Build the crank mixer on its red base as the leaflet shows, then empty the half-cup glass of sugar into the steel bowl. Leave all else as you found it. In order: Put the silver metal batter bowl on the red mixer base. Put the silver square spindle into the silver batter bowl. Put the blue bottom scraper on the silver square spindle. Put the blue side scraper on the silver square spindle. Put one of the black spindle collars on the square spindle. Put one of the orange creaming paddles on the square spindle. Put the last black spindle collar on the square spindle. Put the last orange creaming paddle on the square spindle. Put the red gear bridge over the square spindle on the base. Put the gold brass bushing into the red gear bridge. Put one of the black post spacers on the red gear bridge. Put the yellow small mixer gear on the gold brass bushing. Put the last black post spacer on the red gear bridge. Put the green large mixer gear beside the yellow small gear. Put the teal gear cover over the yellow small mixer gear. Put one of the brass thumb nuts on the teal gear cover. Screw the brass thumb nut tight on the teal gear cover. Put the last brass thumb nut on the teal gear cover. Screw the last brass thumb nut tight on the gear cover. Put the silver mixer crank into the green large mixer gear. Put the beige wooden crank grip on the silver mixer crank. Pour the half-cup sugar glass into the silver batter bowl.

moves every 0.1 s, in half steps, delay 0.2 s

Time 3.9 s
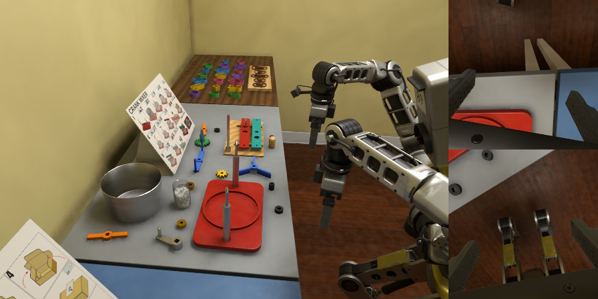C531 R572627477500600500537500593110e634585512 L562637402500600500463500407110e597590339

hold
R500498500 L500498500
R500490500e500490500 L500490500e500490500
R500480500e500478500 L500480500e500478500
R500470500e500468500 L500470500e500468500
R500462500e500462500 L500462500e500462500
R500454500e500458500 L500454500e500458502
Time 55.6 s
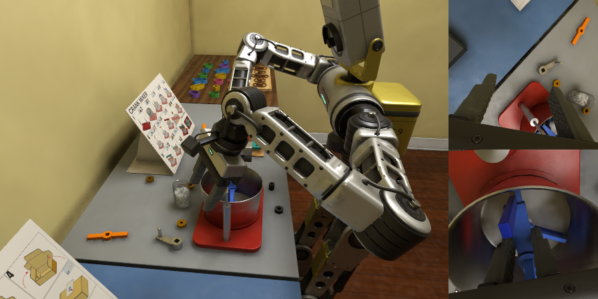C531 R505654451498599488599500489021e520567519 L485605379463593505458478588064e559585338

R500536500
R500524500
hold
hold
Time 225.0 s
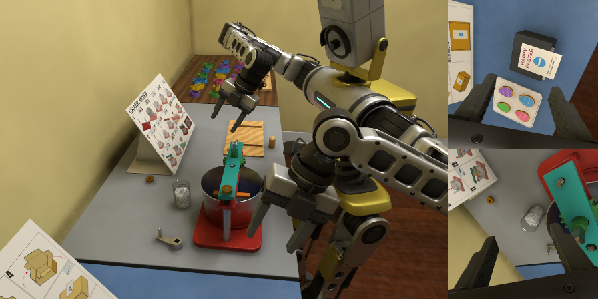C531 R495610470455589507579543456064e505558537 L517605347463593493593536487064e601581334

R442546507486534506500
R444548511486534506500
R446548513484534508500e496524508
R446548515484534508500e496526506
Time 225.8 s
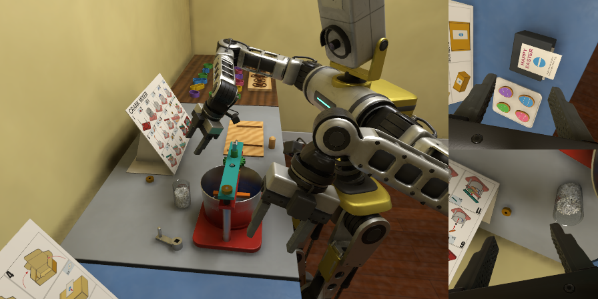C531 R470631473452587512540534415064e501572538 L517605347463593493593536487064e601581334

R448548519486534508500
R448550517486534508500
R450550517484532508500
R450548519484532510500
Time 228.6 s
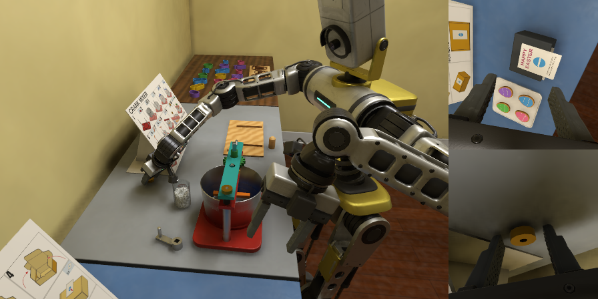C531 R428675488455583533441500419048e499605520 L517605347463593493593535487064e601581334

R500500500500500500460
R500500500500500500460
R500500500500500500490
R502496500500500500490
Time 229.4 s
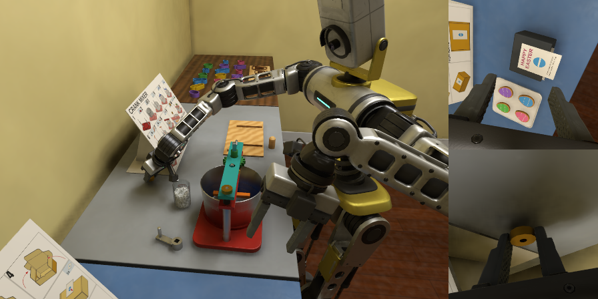C531 R429672487455583533441500419029e499604521 L517605347463593493593535487064e601581334

R574494489
R586510493
R590518513
R586516537
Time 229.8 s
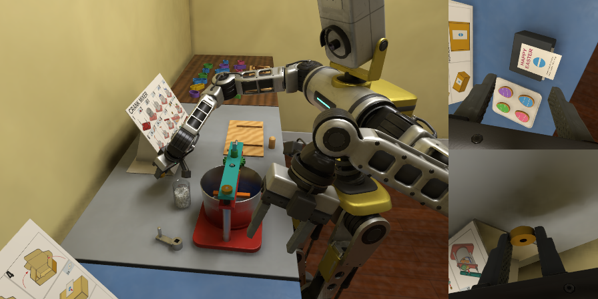C531 R445668485454583533441499419029e499599529 L517605347463593493593535487064e601581334

R573510561
R561506579
R551506587
R541504584e537488576
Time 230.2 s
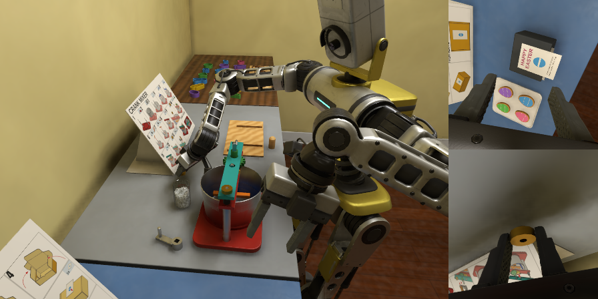C531 R461670497454583533441499419029e503599544 L517605347463593493593535487064e601581334

R531506568e531486558
R523508550
R514506526
hold
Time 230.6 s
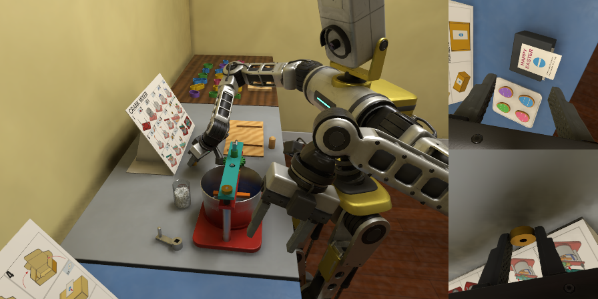C531 R468671512455583533441500419029e510597558 L517605347463593493593535487064e601581334

R500500500
hold
R500502500
R500508500
R500516500
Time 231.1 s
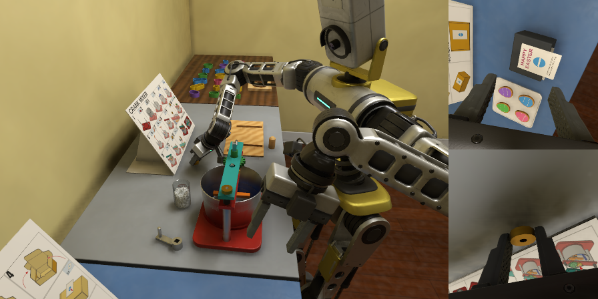C531 R469672513455583533441500419029e511597559 L517605347463593493593535487064e601581334

R500516500
R500512500
hold
hold
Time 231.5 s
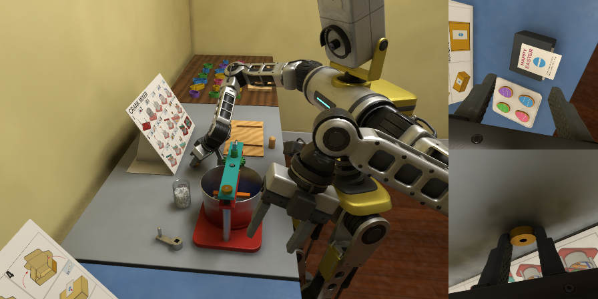C531 R469675513455583533441500419029e511599558 L517605347463593493593535487064e601581334

hold
R500500500500500498518
hold
hold
hold
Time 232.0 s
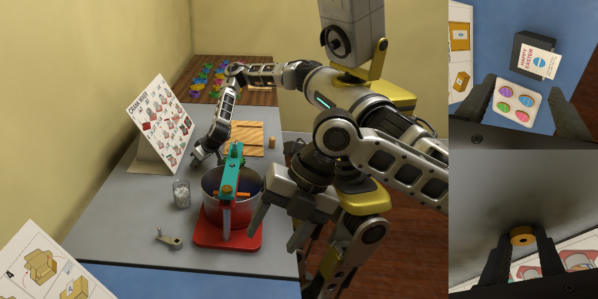C531 R469675513455583533441500419034e511599558 L517605347463593493593535487064e601581334

R504488496
R514468490
R522456484
R522456482498500496500
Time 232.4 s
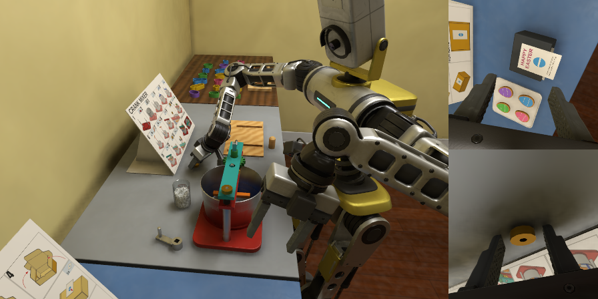C531 R469673512455583533441500419047e511598558 L517605347463593493593535487064e601581334

R516466486494496486500
R508478494488494478500
R502488500484492472500
R494492504484492472500
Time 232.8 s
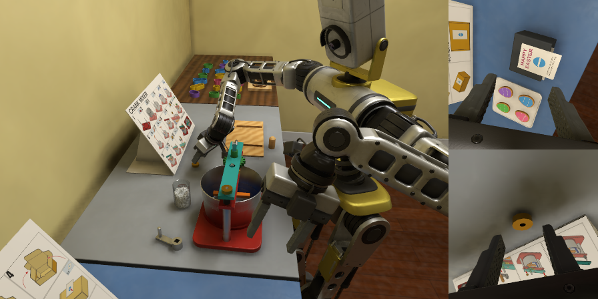C531 R474665509460587529443502418047e512594561 L517605347463593493593535487064e601581334

R488494508484492472500
R488496510482492472500
R488496508480490472500
R488496508482490474500
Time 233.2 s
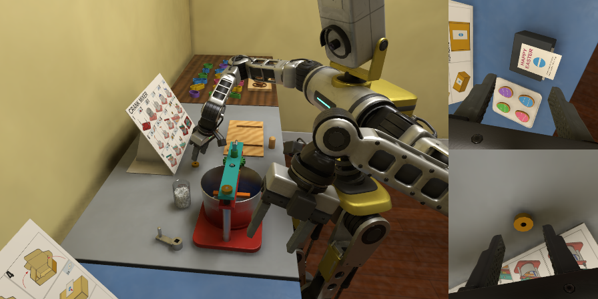C531 R472663510477595518448504415047e514592564 L517605347463593493593535487064e601581334

R490496508484492478500
R492496506486494482500
R494498504490496488500
hold
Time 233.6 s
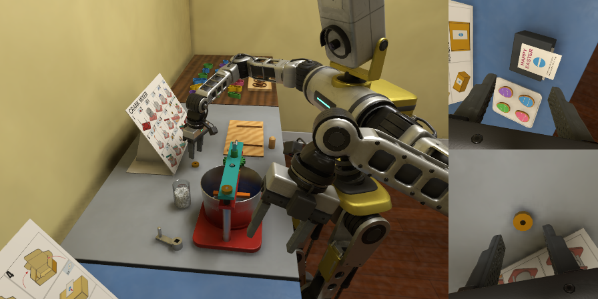C531 R470662512497600503455501411047e516592566 L517605347463593493593535487064e601581334

hold
hold
R502522500e498498498
R504546500
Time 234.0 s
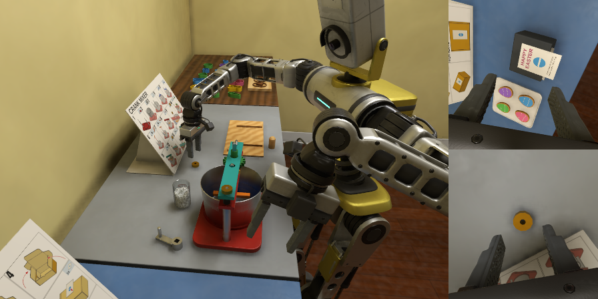C531 R469662512501600500456500410047e515592565 L517605347463593493593535487064e601581334

R502554500
R502550500500500502500
R500540500
R500530500
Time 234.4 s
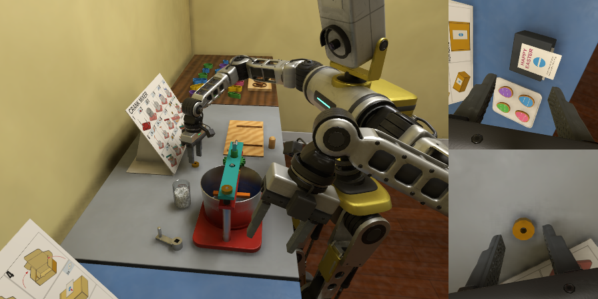C531 R470670512501600500456500410047e515594564 L517605347463593493593535487064e601581334

R500516500
hold
hold
R500500500500500500460
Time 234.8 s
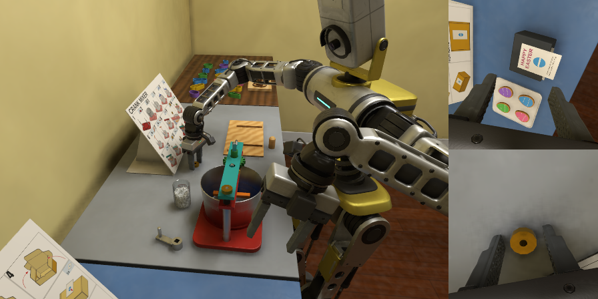C531 R470677512500600500456500410047e514596563 L517605347463593493593535487064e601581334

R500500500500500500460
R500500500500500500460
R500500500500500500490
R500494500500498500490
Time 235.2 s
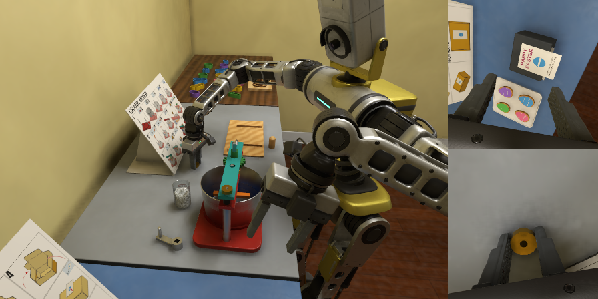C531 R470677512500600500456500410028e514596563 L517605347463593493593535487064e601581334

R502468498500494500490
R506438494500488500500
R516414484500478500500
R526402474500472500500
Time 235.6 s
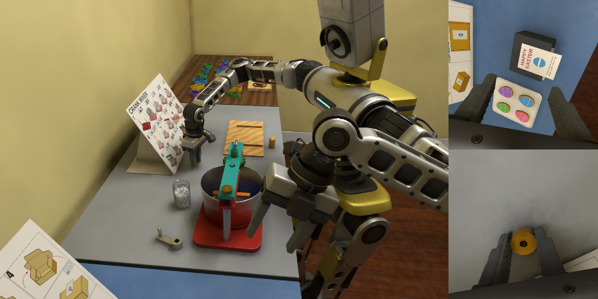C531 R470672512499600500459500409028e515595564 L517605347463593493593535487064e601581334

R534398470502470498500
R536398468502468498500
R538400466500468498500e498460496 Le502500500
R540402462500468498500
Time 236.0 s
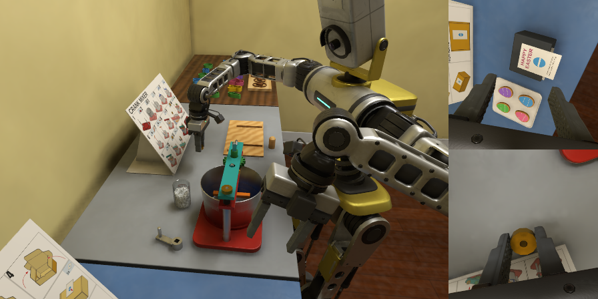C531 R477648506499600501482500402028e516587566 L517605347463593493593535487064e601581334

R548408457500468500500
R557418449500468500500
R565436441500468498500
R573454433500470498500
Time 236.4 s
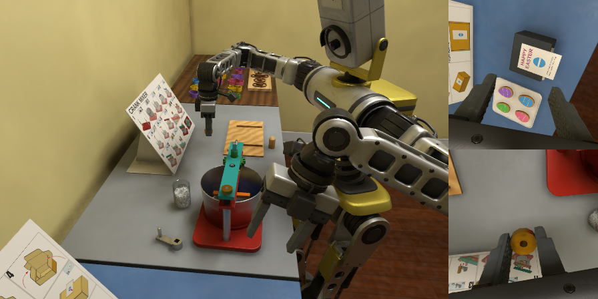C531 R486630498499600500503500400028e515581565 L517605347463593493593535487064e602581334

R579476429500470498500
R581492429500470498500e469476446
R569498439498474500500e473484448
R551500453498480500500e479490456
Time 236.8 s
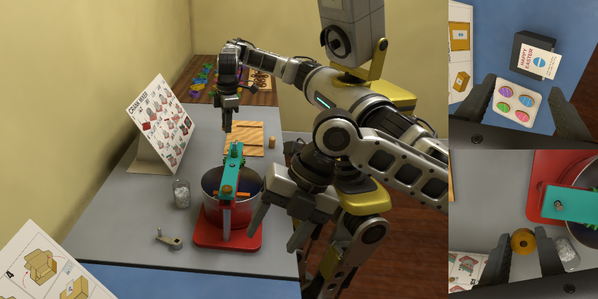C531 R504622482500600501529501404028e508574553 L517605347464593493593535487064e602581334

R528502474
R510502492500498498500
R500500500
hold
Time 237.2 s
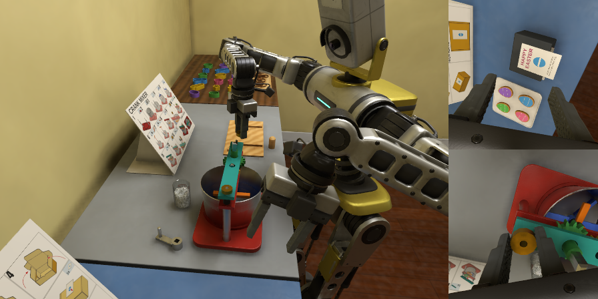C531 R512622475500600500537500407028e505572547 L517605347463593493593535487064e602581334

hold
hold
R490502498
R482504496
R484508498
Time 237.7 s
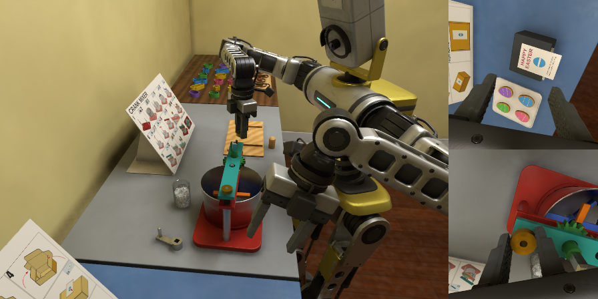C531 R511622475500600500537500407028e505573547 L517605347463593493593535487064e602581334

R490510498
R496512498
R498514500
R500514500
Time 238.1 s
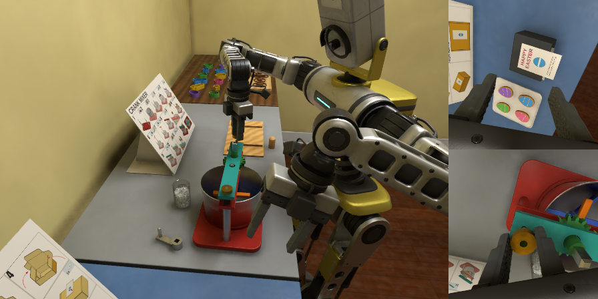C531 R508624475500600500537500407028e504574546 L517605347463593493593535487064e602581334

R500512500
hold
R500502500
hold
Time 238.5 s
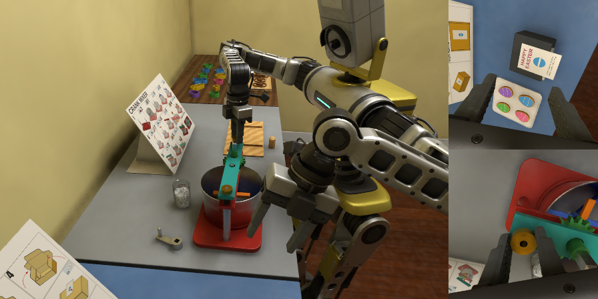C531 R508627475500600500537500407028e504575547 L517605347463593493593535487064e602581334

hold
R500500500500454500500
R500502500500410500500
R500502500500394500500
R500500500500394502500e500504502
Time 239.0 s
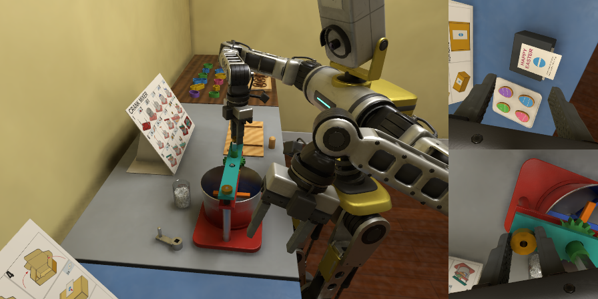C531 R508627475500600500549500413028e504576547 L517605347463593493593535487064e602581334

R500500500500392502500
R500500500500392500500
R500502498500392498500
R500502498500394500500
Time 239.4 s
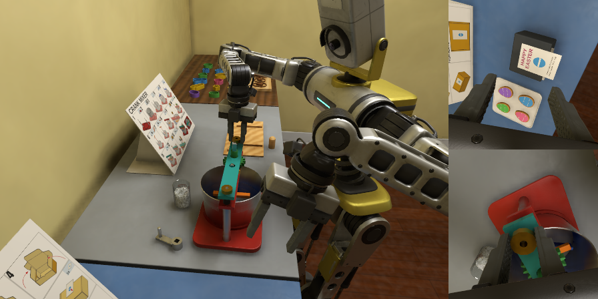C531 R508627475499600500599501485028e503578547 L517605347463593493593535487064e602581334

R500502498500392500500
R502502498500392500500e500504502
R502502498500392500500
R502502498500392500500
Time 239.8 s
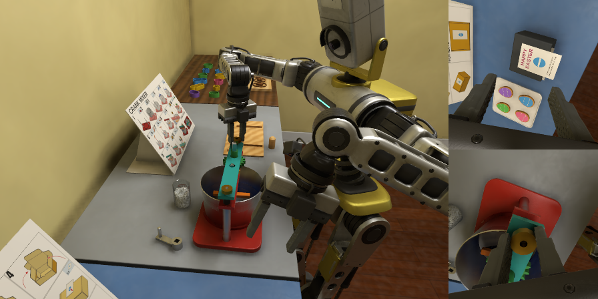C531 R508627475499600500579501561028e503581546 L517605347463593493593535487064e601581334

R502502498500392498500
R504500498500392498500
R504500500500392500500
R504502500500392500500e500502500
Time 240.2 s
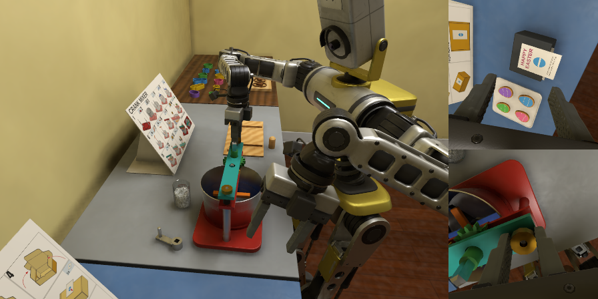C531 R508628475500600499511501599028e503583546 L517605347463593493593535487064e601581334

R502502498500394500490
R502502500500392500490
R500502498500390500490
R500502498500406500490
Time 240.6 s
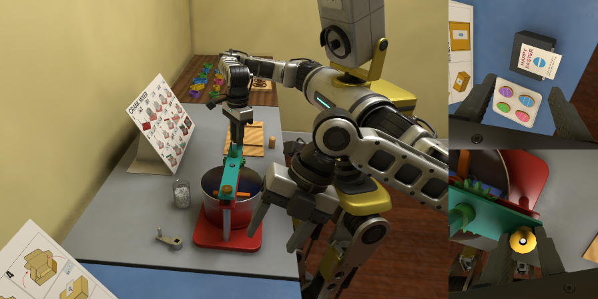C531 R508628475500600500437500578030e503584546 L517605347463593493593535487064e601581334

R502502498500482500490
R502502500500564500500
R502502500500606498500e502488504
R502502500500616498500
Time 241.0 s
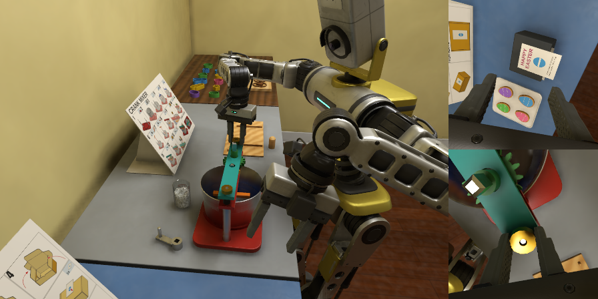C531 R508628475500600500410500544027e503585546 L517605347463593493593535487064e601581334

R502502500500616498500
R502502500498616498500
R502502500498616500500
R502502500498614500500
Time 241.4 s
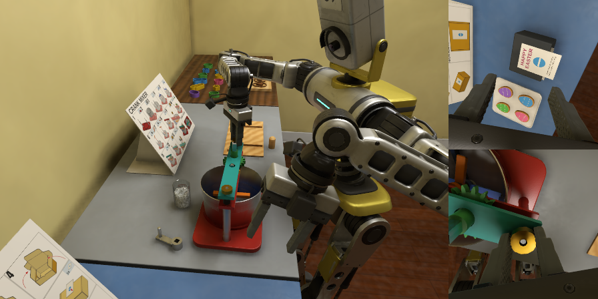C531 R508628475500600500481500598027e503583546 L517605347464593493593535487064e601581334

R502502500498614498500
R502502500498614498500e502490504
R502502500498616498500
R502502500498616500500
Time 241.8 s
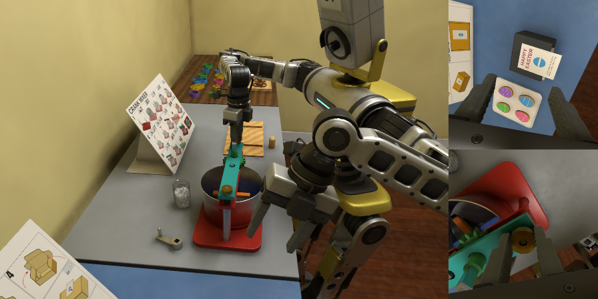C531 R508628475499600500562501579027e503582546 L517605347463593493593535487064e601581334

R502502502500614500500
R502502502500614498500e502490502
R502502502498614500500
R502502502500616500500
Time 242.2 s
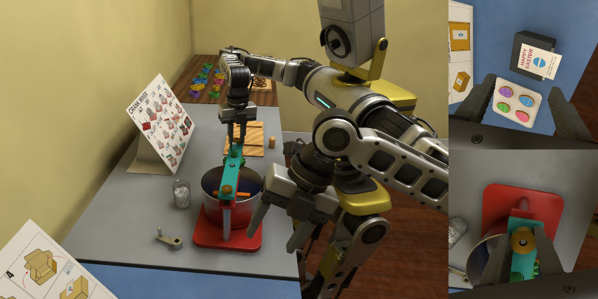C531 R508628475499600500600501505027e503580546 L517605347464593493593535487064e602581334

R502502502500616498500
R502502502500614498500e502488500
R502502502500614498500
R504502500500616498500
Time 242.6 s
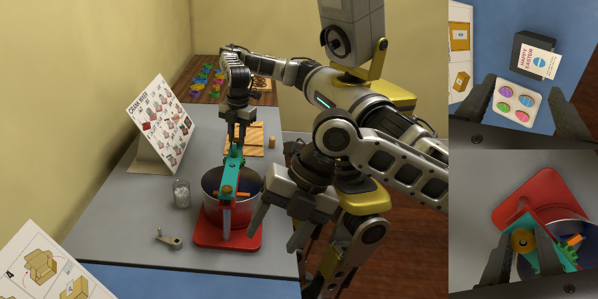C531 R508628475499600500576501435027e503579547 L517605347463593493593535487064e602581334

R504502500500616498500
R504502500498614498500
R504502500498614498500e504486504
R504502500498614498500
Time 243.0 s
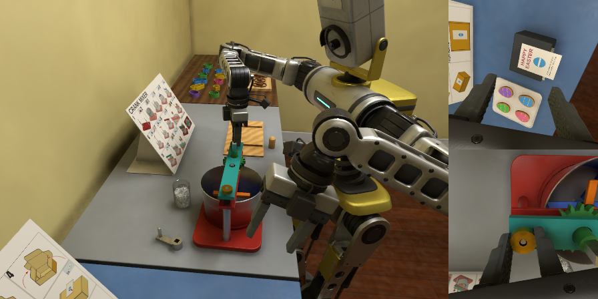C531 R508628475499600501490500400027e504576546 L517605347463593493593535487064e602581334

R504502500498614498500
R502502500498606498500
R502502500498568498500
hold
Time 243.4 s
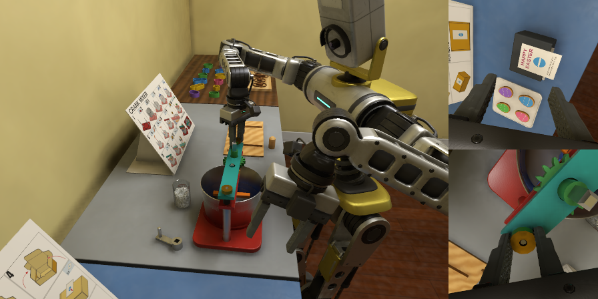C531 R508628475500600500426500433027e504574547 L517605347463593493593535487064e602580334

R504502500500504498500
hold
hold
R500500500500500500500
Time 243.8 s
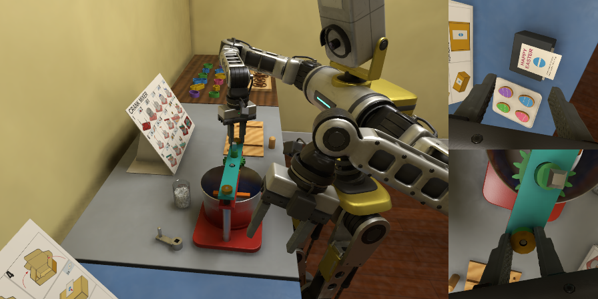C531 R508629475500600500409500459027e504573547 L517605347463593493593535487064e602580334

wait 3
R502500500500452500512
R502502500500402500500
R502502500500386500500
R500500500500386500500
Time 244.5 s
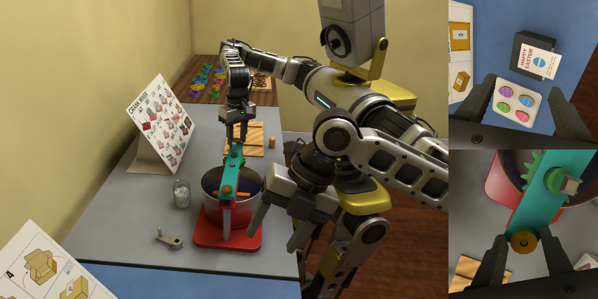C531 R508629475500600500429500430039e504575547 L517605347463593493593535487064e602580334

R500500500500386500500
R498500500500384500500e500502502
R500500500500384502500
R500500500500386502500
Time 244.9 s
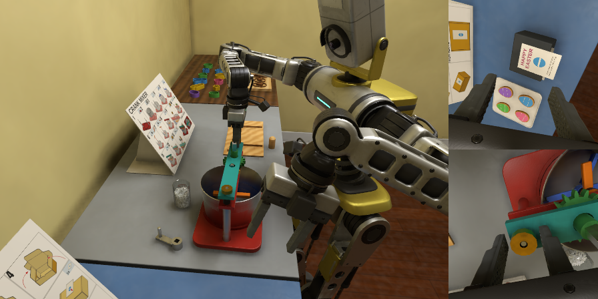C531 R508629475500600500507500400039e504577547 L517605347463593493593535487064e602581334

R500500500500386500500
R500500500500386500500
R500500500500386500500
R500500500500384500500
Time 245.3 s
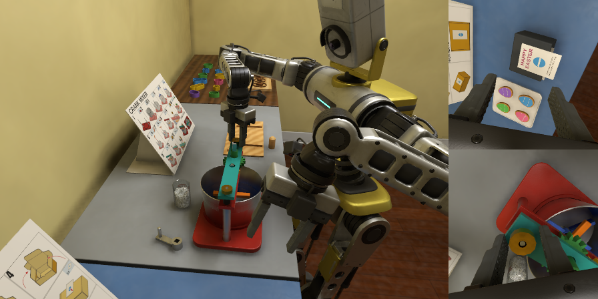C531 R508629475500600500580500440039e503579546 L517605347463593493593535487064e602581334

R500500500500384502500e500502500
R500500500500386502500
R500500500500386500500
R500502500500386500500
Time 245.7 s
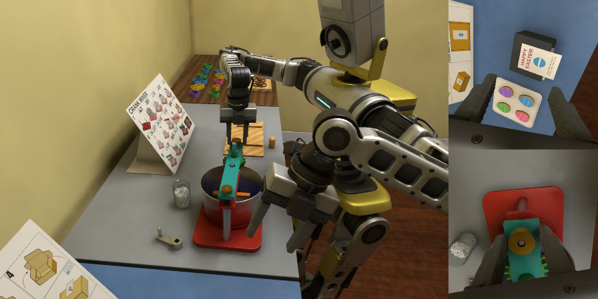C531 R508629475499600500598501522039e503580546 L517605347463593493593536487064e602580334

R498500500500384500500
R500500500500384500500
R500500500500386500500e500504500
R500500500500386500500
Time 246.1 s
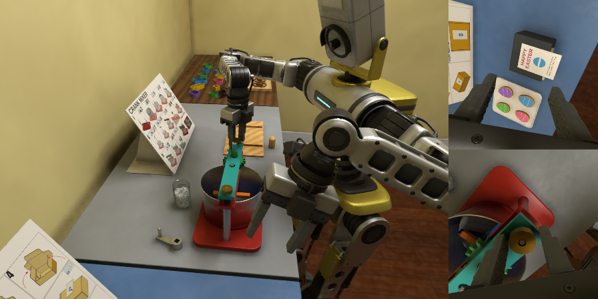C531 R508629474500600499547501588039e503583546 L517605347463593493593535487064e602580334

R500500500500386502500
R502500500500384502500
R500500500500384500500e500500498
R500500500502386500500
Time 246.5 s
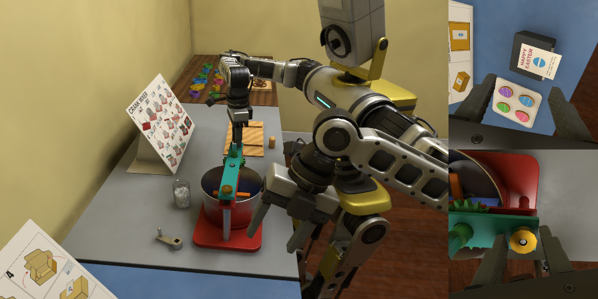C531 R508629475500600499464501593039e503585546 L517605347463593493593535487064e602580334

R500500500500386502500
R500500500500392500500
R500500500500432500500
R500500500
